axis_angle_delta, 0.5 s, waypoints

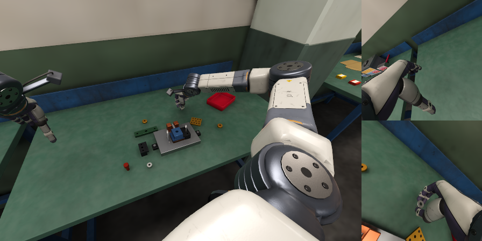R 561 -529 78, 3 -1 -100, 92 -40 3, 15, tips 16 33 123, 23 63 125, 6 62 124, -10 43 56, -22 42 51. L 625 -2 253, 0 0 -100, -100 0 0, 96, tips 15 12 123, 21 -106 124, 4 -106 125, -13 -107 122, -28 -104 102. Base. Head -46 43. Camera 107 -60 584, 51 -53 -68, -72 -69 0

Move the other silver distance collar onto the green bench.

right position: 2.6 -2.1 -6.2; rotation: -0.75 -0.54 -0.39 0.5; gripper: 0.0; thumb: 0.1 1.1 -0.3; index: 0.0 -0.6 -0.1; middle: 0.0 -0.4 -0.2; ring: 0.0 0.0 0.0; little: 0.1 -0.1 0.1
left position: 0.0 0.0 0.0; rotation: -0.51 0.86 -0.05 0.1
base: 0.0 0.0 0.0
